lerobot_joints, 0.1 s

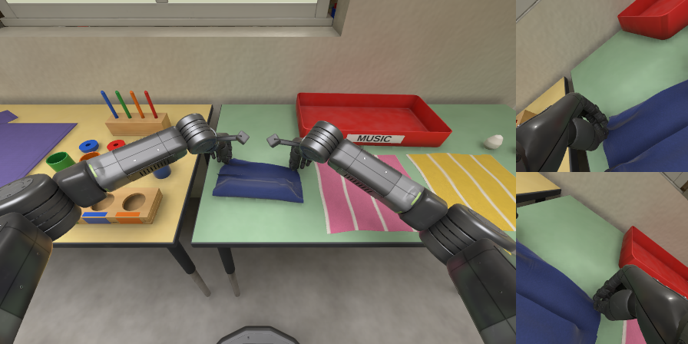R joints 66 28 -60 93 32 -79 58, 611 -114 31, 4 8 -100, 100 -7 4, 0, tips 16 41 125, 22 52 126, 4 49 126, -13 47 122, -28 49 109. L joints 79 30 -77 85 45 -65 56, 634 102 30, 3 -7 -100, -100 8 -3, 0, tips 14 -44 123, 21 -55 125, 4 -54 124, -12 -50 121, -28 -52 109. Torso joints 207. Base. Head 0 40. Camera 142 0 512, 68 0 -74, 0 -100 0
{"right_j1.pos": 66.3, "right_j2.pos": 28.4, "right_j3.pos": -59.8, "right_j4.pos": 92.5, "right_j5.pos": 32.1, "right_j6.pos": -78.6, "right_j7.pos": 58.4, "right_grip.pos": 0, "right_thumb_x.pos": 15.8, "right_thumb_y.pos": 40.7, "right_thumb_z.pos": 125.0, "right_index_x.pos": 22.4, "right_index_y.pos": 51.6, "right_index_z.pos": 126.1, "right_middle_x.pos": 3.6, "right_middle_y.pos": 49.3, "right_middle_z.pos": 125.6, "right_ring_x.pos": -12.7, "right_ring_y.pos": 47.1, "right_ring_z.pos": 122.0, "right_little_x.pos": -27.7, "right_little_y.pos": 48.8, "right_little_z.pos": 109.4, "left_j1.pos": 79.3, "left_j2.pos": 30.0, "left_j3.pos": -77.0, "left_j4.pos": 85.2, "left_j5.pos": 45.4, "left_j6.pos": -64.6, "left_j7.pos": 55.7, "left_grip.pos": 0, "left_thumb_x.pos": 14.1, "left_thumb_y.pos": -44.2, "left_thumb_z.pos": 122.6, "left_index_x.pos": 21.3, "left_index_y.pos": -55.0, "left_index_z.pos": 125.3, "left_middle_x.pos": 3.8, "left_middle_y.pos": -53.5, "left_middle_z.pos": 123.8, "left_ring_x.pos": -12.3, "left_ring_y.pos": -50.2, "left_ring_z.pos": 121.4, "left_little_x.pos": -27.7, "left_little_y.pos": -52.1, "left_little_z.pos": 109.4, "t1.pos": 206.7, "forward.pos": 0.0, "left.pos": 0.0, "turn_left.pos": 0.0, "pan.pos": 0.0, "tilt.pos": 40.0}

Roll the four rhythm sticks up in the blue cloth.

{"right_j1.pos": 66.5, "right_j2.pos": 28.8, "right_j3.pos": -59.5, "right_j4.pos": 93.8, "right_j5.pos": 32.1, "right_j6.pos": -79.1, "right_j7.pos": 58.6, "right_grip.pos": 0, "right_thumb_x.pos": 16.7, "right_thumb_y.pos": 57.0, "right_thumb_z.pos": 118.9, "right_index_x.pos": 20.6, "right_index_y.pos": 41.6, "right_index_z.pos": 122.3, "right_middle_x.pos": 4.7, "right_middle_y.pos": 45.3, "right_middle_z.pos": 122.9, "right_ring_x.pos": -12.6, "right_ring_y.pos": 47.1, "right_ring_z.pos": 122.0, "right_little_x.pos": -27.6, "right_little_y.pos": 48.8, "right_little_z.pos": 109.4, "left_j1.pos": 79.5, "left_j2.pos": 30.6, "left_j3.pos": -76.6, "left_j4.pos": 86.5, "left_j5.pos": 45.2, "left_j6.pos": -65.1, "left_j7.pos": 56.2, "left_grip.pos": 0, "left_thumb_x.pos": 15.9, "left_thumb_y.pos": -50.6, "left_thumb_z.pos": 120.3, "left_index_x.pos": 20.9, "left_index_y.pos": -48.7, "left_index_z.pos": 122.4, "left_middle_x.pos": 3.8, "left_middle_y.pos": -53.9, "left_middle_z.pos": 123.7, "left_ring_x.pos": -12.3, "left_ring_y.pos": -50.1, "left_ring_z.pos": 121.4, "left_little_x.pos": -27.6, "left_little_y.pos": -52.1, "left_little_z.pos": 109.4, "t1.pos": 206.7, "forward.pos": 0.0, "left.pos": 0.0, "turn_left.pos": 0.0, "pan.pos": 0.1, "tilt.pos": 40.0}
